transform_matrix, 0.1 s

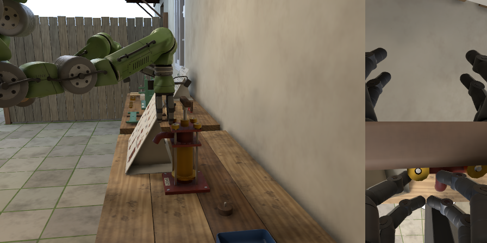R 543 14 231, 1 0 -100, -15 -99 0, 30, tips 18 -25 148, 18 21 146, -18 8 143, -18 -9 143. L 577 217 369, 89 18 -41, -20 98 0, 102, tips 19 59 146, 18 -59 147, -18 -59 147, -18 58 147. Base. Camera 323 -951 482, 27 93 -25, 96 -28 0
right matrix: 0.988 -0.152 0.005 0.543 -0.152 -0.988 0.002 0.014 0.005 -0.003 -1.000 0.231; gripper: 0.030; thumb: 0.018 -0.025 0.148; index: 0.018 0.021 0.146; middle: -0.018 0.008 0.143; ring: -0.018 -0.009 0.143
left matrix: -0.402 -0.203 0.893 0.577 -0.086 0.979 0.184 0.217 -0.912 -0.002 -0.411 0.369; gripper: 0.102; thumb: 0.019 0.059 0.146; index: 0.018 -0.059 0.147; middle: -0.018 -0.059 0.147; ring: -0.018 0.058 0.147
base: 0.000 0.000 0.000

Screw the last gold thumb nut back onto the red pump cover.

right matrix: 0.990 -0.142 0.001 0.562 -0.142 -0.990 0.000 0.002 0.001 0.000 -1.000 0.231; gripper: 0.024; thumb: 0.018 -0.020 0.146; index: 0.018 0.019 0.146; middle: -0.018 0.007 0.143
left matrix: -0.400 -0.204 0.893 0.575 -0.084 0.979 0.185 0.217 -0.912 -0.001 -0.409 0.370; gripper: 0.103; ring: -0.018 0.059 0.147
